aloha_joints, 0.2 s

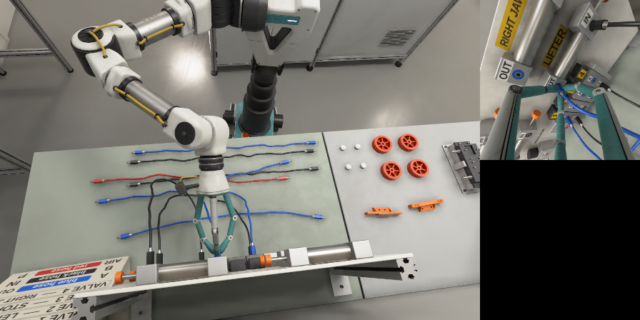R joints 104 50 -90 105 -134 56 62, 764 -143 222, 88 13 -46, -46 -6 -89, 7, tips 0 -8 195, 8 7 198, -8 7 198. Torso joints 292. Base. Camera 797 -125 904, -38 3 -93, -6 100 6
[1.823, 0.872, -1.578, 1.836, -2.338, 0.977, 1.080, 0.04, 0.000, -0.008, 0.195, 0.008, 0.007, 0.198, -0.008, 0.007, 0.198, 0.292, 0.000, 0.000, 0.000]

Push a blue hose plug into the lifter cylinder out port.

[1.839, 0.884, -1.595, 1.861, -2.351, 0.978, 1.103, 0.33, 0.000, 0.020, 0.181, -0.038, -0.022, 0.167, 0.037, -0.022, 0.168, 0.290, 0.000, 0.000, 0.000]
